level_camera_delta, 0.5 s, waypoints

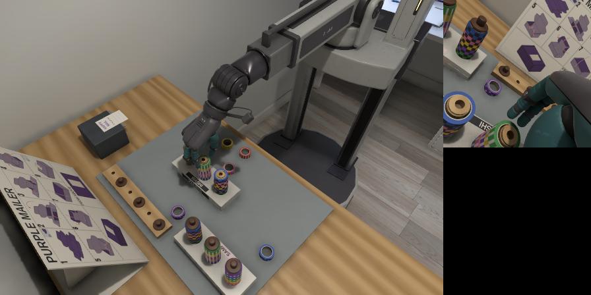R -60 681 528, 0 100 0, -77 0 -64, 39, tips 15 17 122, 24 71 123, 6 70 124, -8 29 67, -18 31 58. Base. Camera 805, -1 77 64, 100 1 0

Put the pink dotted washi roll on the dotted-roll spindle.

R533470519500558500514t500497500i500510500m500511500r500502509l500501508 B500500500
